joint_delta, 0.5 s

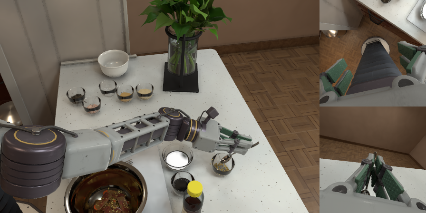R joints 88 81 -116 78 7 -53 -70, 592 -852 151, 47 -83 -29, -87 -50 3, 6. L joints 107 21 -81 116 -69 96 -83, 349 -49 346, 0 0 -100, 0 -100 0, 112. Torso joints 455. Camera -20 -975 851, 60 41 -69, 56 -83 0

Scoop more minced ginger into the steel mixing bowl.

R411441472437335490680494
